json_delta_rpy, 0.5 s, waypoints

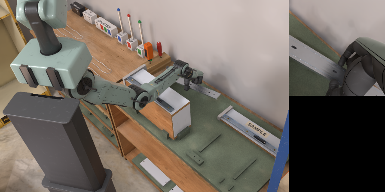R 723 -290 846, -5 2 -100, 89 -46 -5, 23, tips 23 27 130, 22 85 130, 8 54 75, -14 51 68. Base. Camera -665 -580 2252, 64 28 -71, 27 -95 -13

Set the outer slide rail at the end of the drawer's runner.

{"arm": {"position": {"x": -110.7, "y": -149.7, "z": 16.5}, "rotation": {"roll": 0.0, "pitch": -0.1, "yaw": 0.0}, "grip": 0.07, "thumb": {"thumb_x": 0.7, "thumb_y": 19.0, "thumb_z": -7.3}, "index": {"index_x": 2.9, "index_y": -16.7, "index_z": -7.2}, "middle": {"middle_x": 0.0, "middle_y": -0.4, "middle_z": 0.2}, "ring": {"ring_x": 0.1, "ring_y": -0.9, "ring_z": 0.5}}}
